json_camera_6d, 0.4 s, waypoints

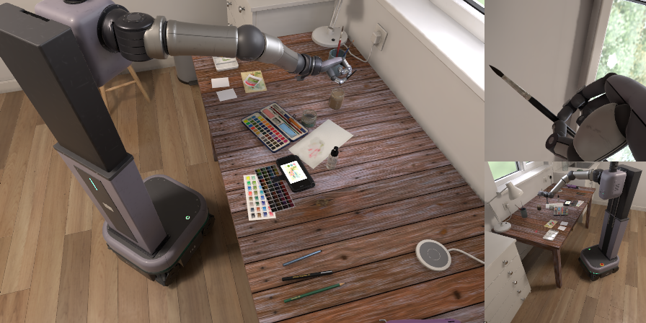R 370 -286 1144, 73 68 9, 68 -73 -1, 0, tips 15 30 90, 16 44 92, 6 38 54, -8 36 48. Camera 1635, -2 -63 -78
{"arm": {"position": [0.370, -0.286, 1.144], "rotation": [-0.055, -0.071, 0.996, 0.679, -0.734, -0.014], "gripper": 0.000, "thumb": [0.015, 0.030, 0.090], "index": [0.016, 0.044, 0.092], "middle": [0.006, 0.038, 0.054], "ring": [-0.008, 0.036, 0.048]}}

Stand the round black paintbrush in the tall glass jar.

{"arm": {"position": [0.395, -0.314, 1.156], "rotation": [-0.242, 0.356, 0.903, 0.431, -0.794, 0.429], "gripper": 0.000, "thumb": [0.015, 0.034, 0.089], "index": [0.017, 0.039, 0.089], "middle": [0.006, 0.038, 0.054], "ring": [-0.008, 0.036, 0.048]}}
